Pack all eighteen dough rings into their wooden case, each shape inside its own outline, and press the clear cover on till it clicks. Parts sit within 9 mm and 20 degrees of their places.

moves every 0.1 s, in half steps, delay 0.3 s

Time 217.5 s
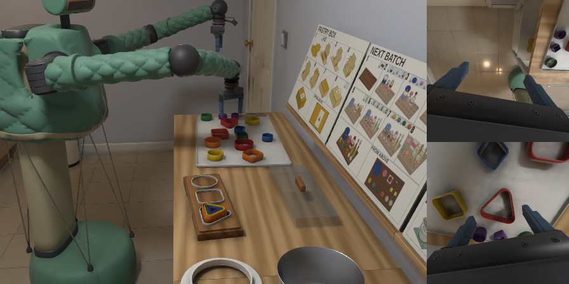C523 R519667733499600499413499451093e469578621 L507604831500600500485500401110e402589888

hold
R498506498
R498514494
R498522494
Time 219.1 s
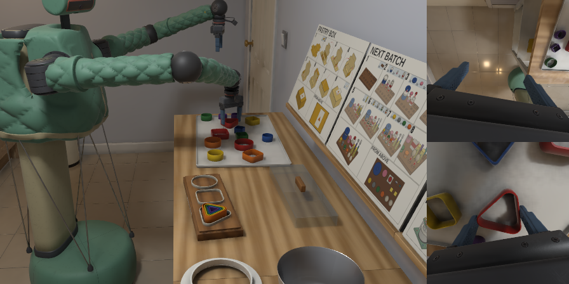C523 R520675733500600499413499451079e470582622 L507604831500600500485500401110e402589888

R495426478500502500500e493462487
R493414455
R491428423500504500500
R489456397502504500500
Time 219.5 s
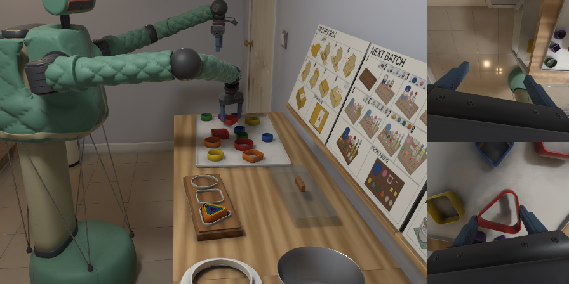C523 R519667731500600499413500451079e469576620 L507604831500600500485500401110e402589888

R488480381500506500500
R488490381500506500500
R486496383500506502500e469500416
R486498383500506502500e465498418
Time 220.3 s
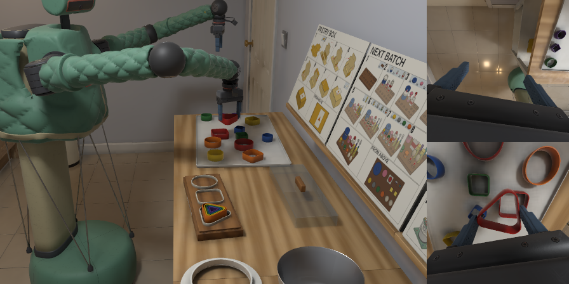C523 R515657688500600500410500457079e454569581 L506604831500600500485500401110e401590888

R486498383500506500500e453504429
R486496383500506500500e449508428
R486498381500506500500e446512430
R488498385500506500500e446514434
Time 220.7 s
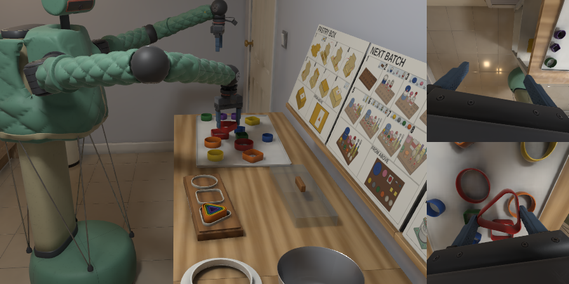C523 R513657663500600500408500461079e443568562 L507603830500600500485500401110e401589888

R488496381e444510438
R486498379498504500500
R486496381500506500500
R486498381500506502500
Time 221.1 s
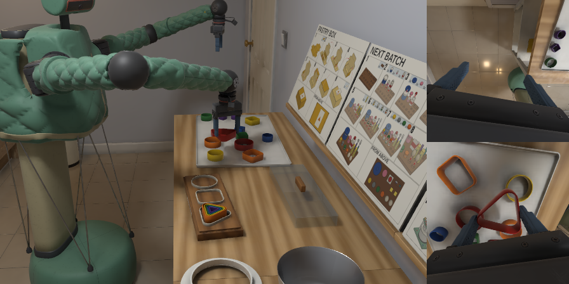C523 R510657639500600500407500464079e429570546 L506603830500600500485500401110e401590888

R486498383500506502500e445512454
R488498385498506500500e445506458
R488496385498506500500e445510460
R486498381500506500500e444514462
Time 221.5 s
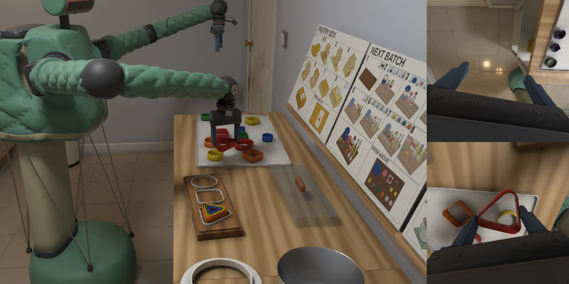C523 R508657614500600500405500468079e414572533 L506603830500600500485500401110e401590888

R486496381500506500500
R486496381
R486498381500504500500
R488498379500506500500e452512475
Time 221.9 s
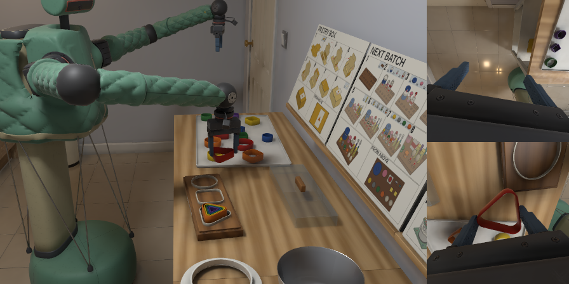C523 R506657593500600500404500472079e404574526 L507603831500600500485500401110e401590888

R488498385498506500500e461508481
R488498383498506500500e465510484
R486500383500506500500e463514484
R486498381500506500500e467514486
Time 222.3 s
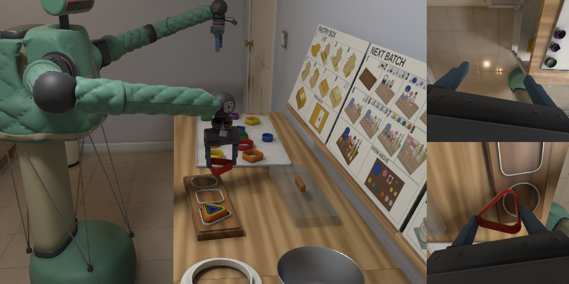C523 R503656565500600500403500476079e388577517 L506603830500600500485500401110e401590888

R486498381e471514488
R486498381498504500500e477514490
R486502383498506500500e482512493
R487506389498506500500e492506497
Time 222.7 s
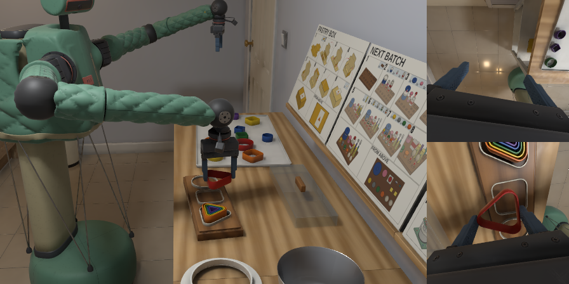C523 R501657541500600500402500479079e378580513 L506603830500600500485500401110e401589888

R489514417500504500500
R493518451
R497512480
R498504494
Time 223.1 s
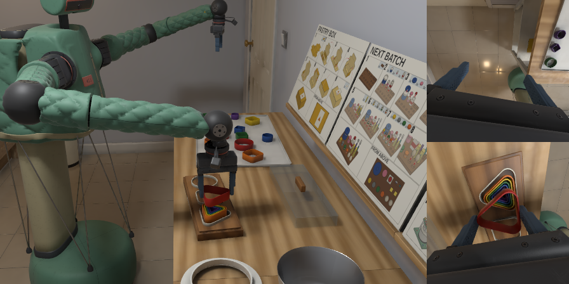C523 R498658520500600500402500482079e374581512 L506603830500600500485500401110e401589888

hold
hold
R498498502
R498502500
R498510500
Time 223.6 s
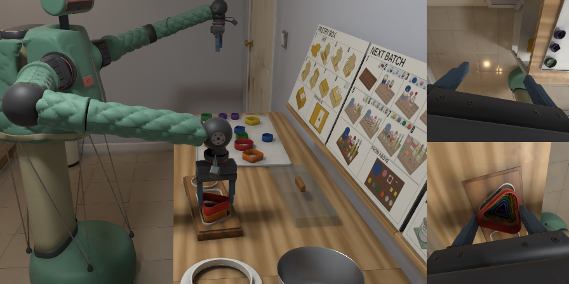C523 R498661516500600500401500483079e373583511 L506603830500600500485500401110e401590888

R498516500
R498520500
R498520500
R498520500
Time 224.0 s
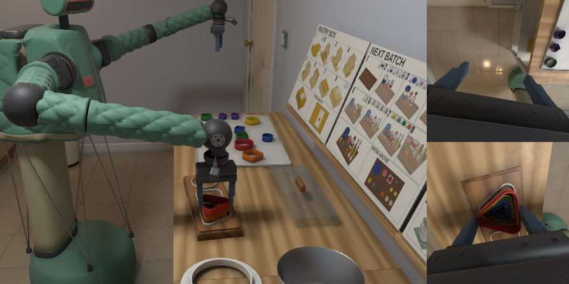C523 R498662516500600500401500483079e373583511 L506603830500600500485500401110e402590888

R498518500
R498512500
R498506500500502500510
R498500500500502500508
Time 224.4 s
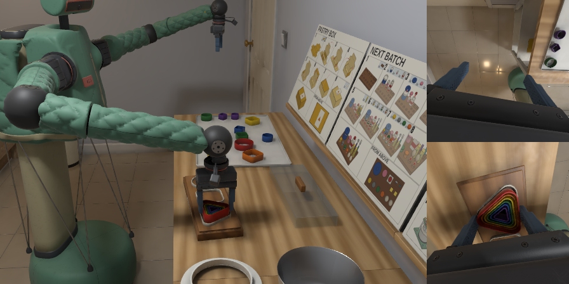C523 R498668516500600500401500483079e374585511 L506603830500600500485500401110e401590888

hold
hold
R498494500
R498478502
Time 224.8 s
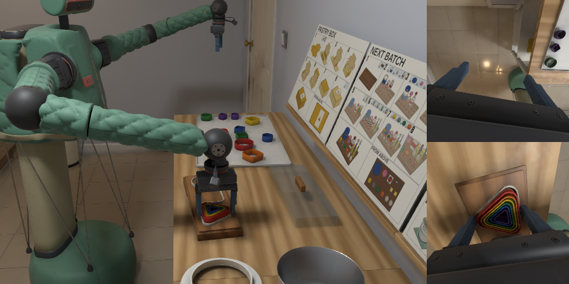C523 R498669516499600500401499484087e374585511 L506603830500600500485500401110e401590888

R497460508500498498500
R501452542500496498500
R503460580500494500460e525478510
R505474611498492500460
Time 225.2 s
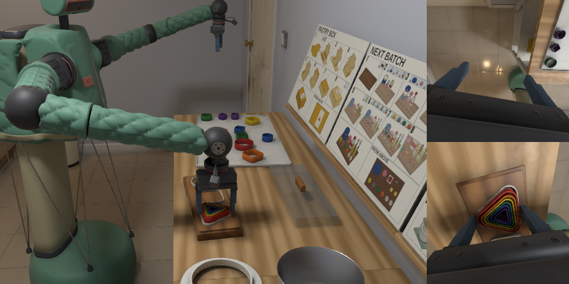C523 R498666516500600500401500483087e374585511 L507603830500600500485500401110e401590888

R504486617498492500460
R502496616500492500500
R502498614502492500500
R502498614502490500500e551486519
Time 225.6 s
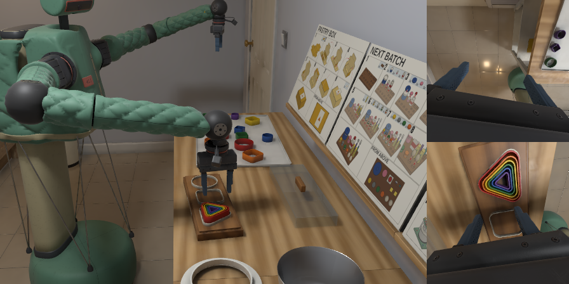C523 R499660533501600499402500479053e375581512 L506603830500600500485500401110e401590888

R504496615502490500500e561486524
R504496615500492500500e562488526
R502498616500492500500e564490528
R504496615502492500500e564488530
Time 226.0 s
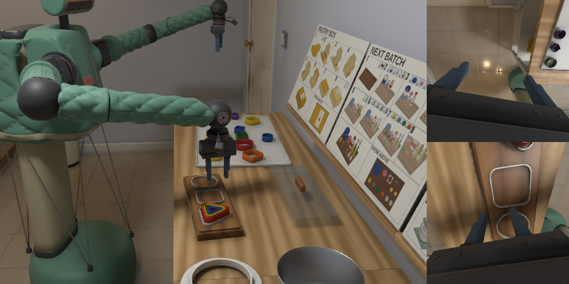C523 R500660557500600499404500472046e382580514 L507603830500600500485500401110e402590888

R504496615502492500500e566490532
R502498614502490500500e570492537
R503498610500490500500e570490539
R503498612500492500500e575490545
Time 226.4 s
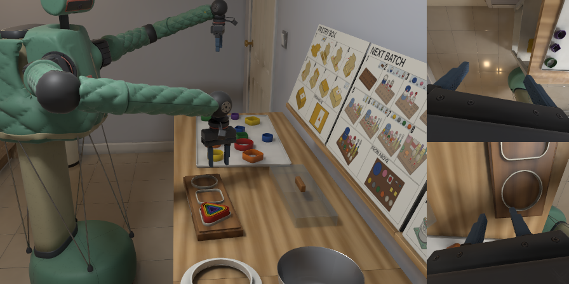C523 R502659581500600499406500467046e392577519 L507604831500600500485500401110e401589888

R502498614502492500500e577492549
R504498615502492500500e579496553
R505498613502492500500e578496557
R503498612500490500500e578496561
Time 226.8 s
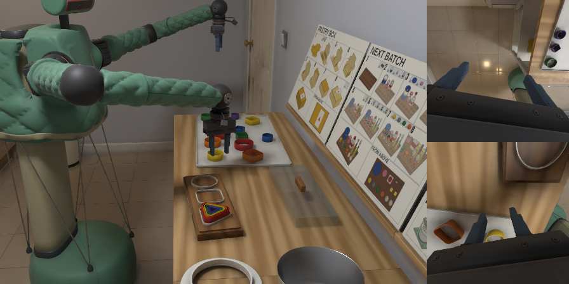C523 R503660606500600499408500461046e405574527 L507603831500600500485500401110e401589888

R503498612500490500500e578496565
R503496610500492500500e576498567
R504496615502492498500e575498573
R504498615502492498500e575498579
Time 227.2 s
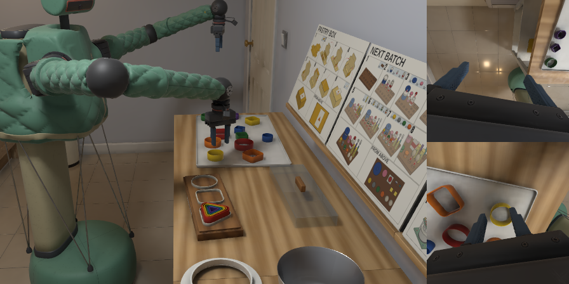C523 R504660630500600499411499455046e420572537 L507604831500600500485500401110e401590888

R503498612500492500500
R502496614500492500500
R503498612502490500500
R503498612502490500500e564504590
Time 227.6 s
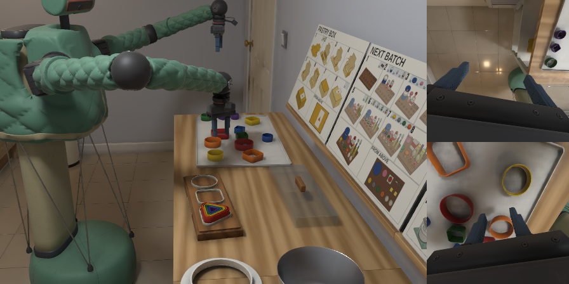C523 R505660654500600499413500450046e434570551 L507604831500600500485500401110e401590888

R503498610500492498500
R502496614500492498500
R503496612502492500500
R502496614502490500500e551514602
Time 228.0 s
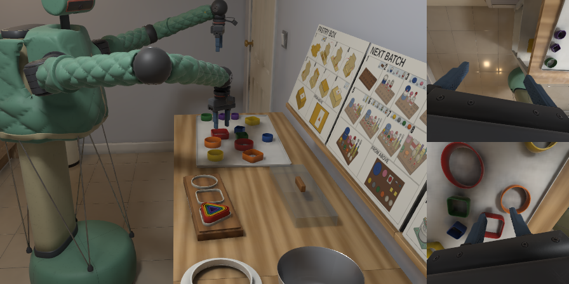C523 R506660681500600499417499444046e450569573 L507603830500600500485500401110e402589888

R505498611500492498500e547510605
R504496615500492498500e545514611
R503496612502492500500e539518609
R503496612502490500500e535520611
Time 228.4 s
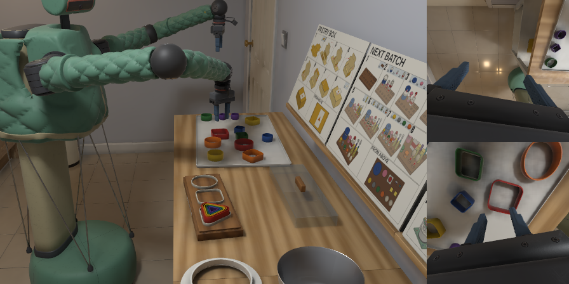C523 R508660705500600499421499439046e460570593 L507603831500600500485500401110e402589888

R503496610500490498500e531520612
R502498614500492498500e526522616
R503504612502492500500e522526618
R503516606502492500500e518536615
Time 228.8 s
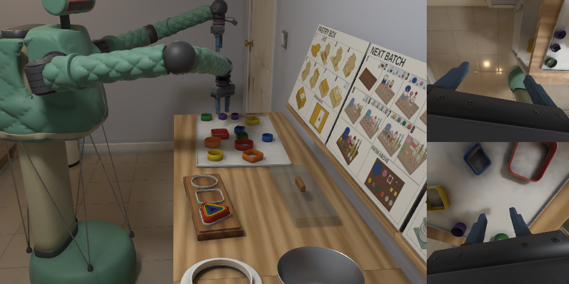C523 R509660726499600500425499434046e465571608 L507603831500600500485500401110e402589888

R501530600500492498500
R500538564
R500538528502498498500
R500524504
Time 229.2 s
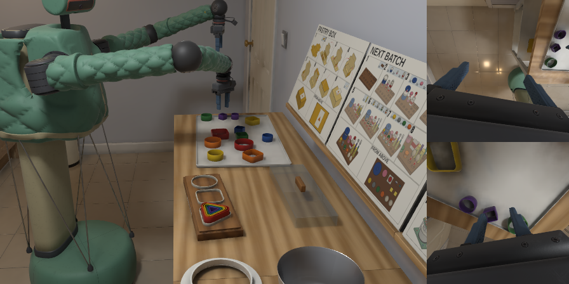C523 R510663752500600499429499429046e470576636 L507604831500600500485500401110e402589888

hold
R496498498500500500500
hold
R498498500
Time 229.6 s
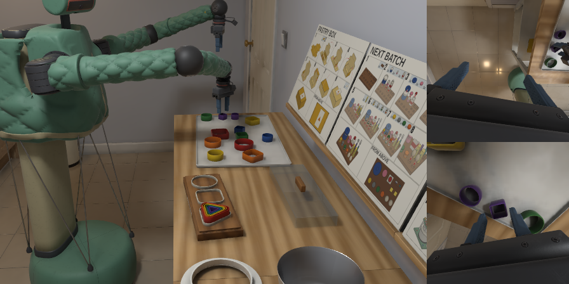C523 R510669756500600500430500429046e471580639 L507603830500600500485500401110e402589888

R498504496500498500500
R499514492
R499522492
R498522496
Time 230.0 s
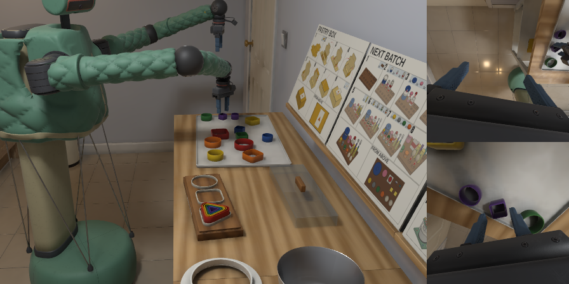C523 R510669756500600500430500429046e471580640 L506604831500600500485500401110e402589888

R496516498
R496508500
hold
R498498498
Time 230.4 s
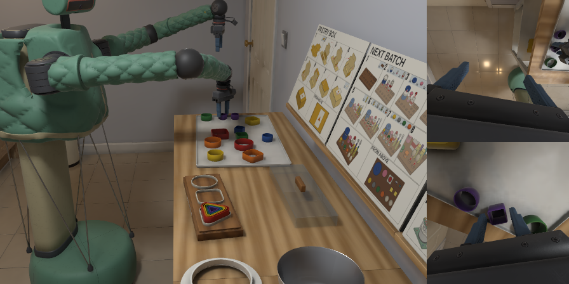C523 R510674755500600500430500428046e471583640 L507603830500600500485500401110e402589888

R498496498500500498478
hold
R498496498
hold
R498494498
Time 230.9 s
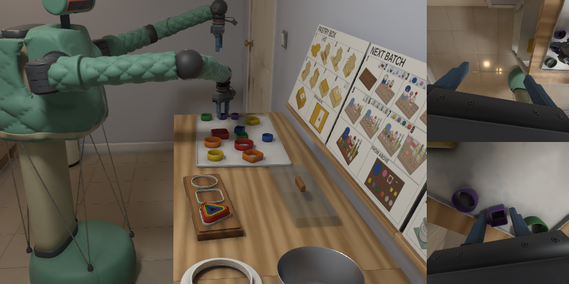C523 R510675756500600500430500428036e471584640 L507603831500600500485500401110e402589888

R498476500
R498454496
R497428480
R495416458500504502500
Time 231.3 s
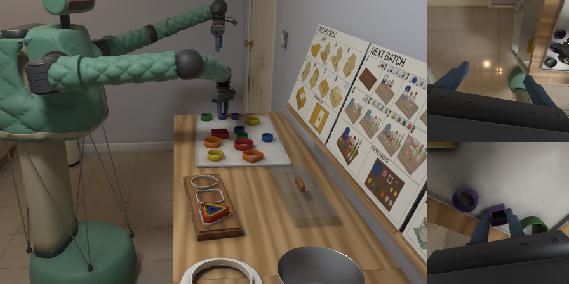C523 R510674756500600500430500428033e471583640 L507604831500600500485500401110e402589888

R491430427500506502500
R491454399500508500500e487470417
R490478385500510500500
R490490385500510502500
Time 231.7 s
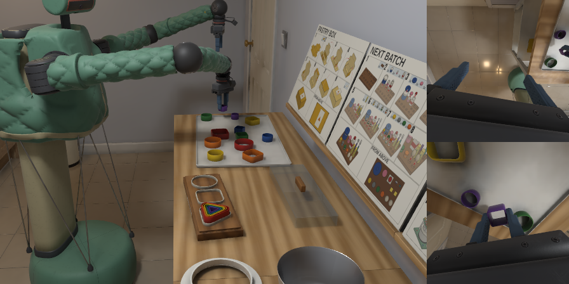C523 R509659748500600500429500430033e470574630 L506603831500600500485500401110e402589888

R490496383500510502500
R490496385500510500500
R488496383498510500500e472498410
R488496385500510500500e469498416
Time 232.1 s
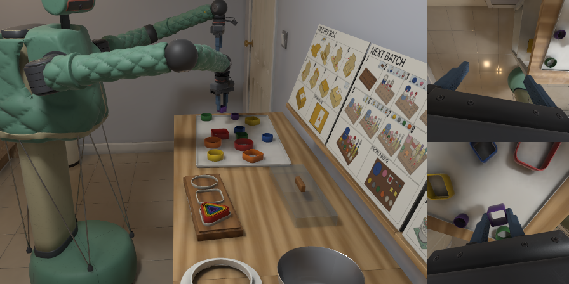C523 R508657724500600500424500435033e465570608 L507603830500600500485500401110e402589888

R488498383500510500500e466500414
R488498383500510502500e464506415
R490496385500510502500e459504417
R490498383500510500500
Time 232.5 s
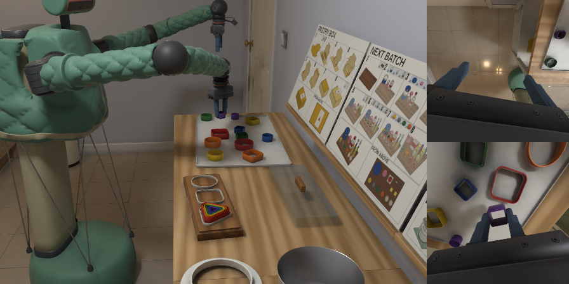C523 R506657703501600500420501440033e460568592 L506603831500600500485500401110e402589888

R490498385498510500500
R488498383498510500500
R489496387500510500500e449506428
R490498385500510500500e445508428
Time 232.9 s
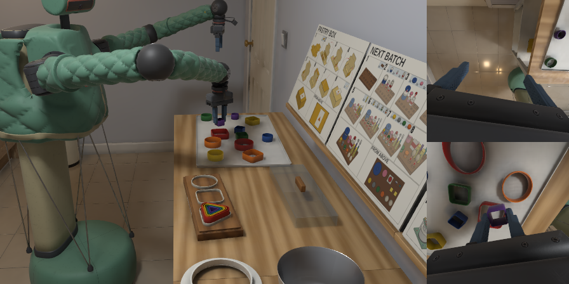C523 R504657679500600500416500446033e449568572 L507603830500600500485500401110e402589888

R490496383500510500500e442508432
R488498385500510500500e442510436
R490496383500510500500e440512438
R490498385500510502500e442514444
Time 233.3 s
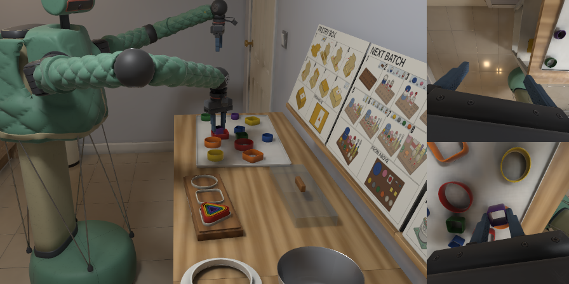C523 R502657652500600500412500453033e433569550 L506603830500600500485500401110e401589888

R490498383498510500500e439516446
R490498385498510500500e439514450
R490496385500510500500e439512454
R490498385500510500500e439514456
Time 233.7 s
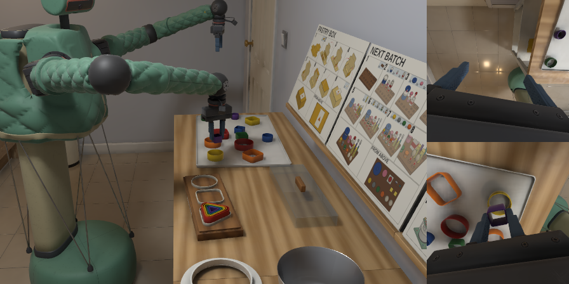C523 R500657627500600500409500459033e417571536 L506604830500600500485500401110e401590888

R490496383500510500500e441516460
R488498383498510500500e442516464
R488498385498510500500e446518468
R490498383500510500500e446516470
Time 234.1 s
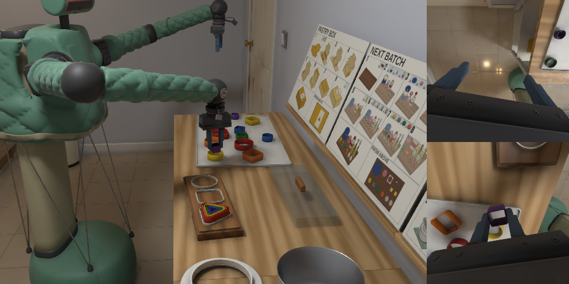C523 R498657603500600500406500466033e402573525 L506603830500600500485500401110e401589888

R490498385500510500500e450514475
R488498385500510500500e453512479
R490498385498510500500
R490498385498510500500
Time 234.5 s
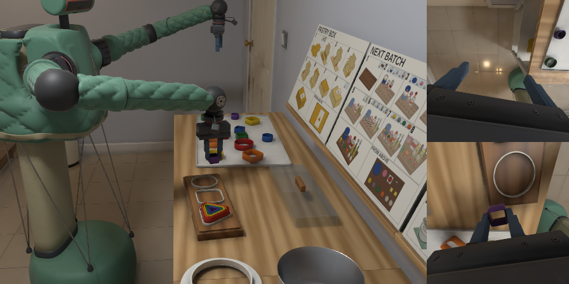C523 R497656582500600500404500472033e391576519 L506603830500600500485500401110e401589888

R490502383500510500500
R489506393500508500500
R491514419500506500500e488508495
R493520451498504500500
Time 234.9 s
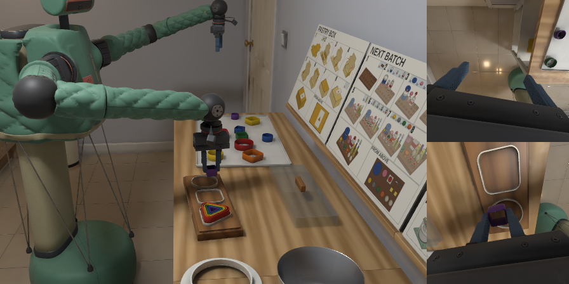C523 R495657558500600500402500479033e379579514 L506603830500600500485500401110e401590888

R497514478
hold
hold
hold
